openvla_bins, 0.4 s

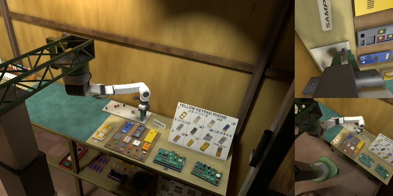R -32 141 1847, -6 82 56, -42 49 -76, 24. Base. Camera 2084, 7 -82 -57

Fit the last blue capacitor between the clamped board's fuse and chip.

126 133 136 129 121 124 66 128 128 128
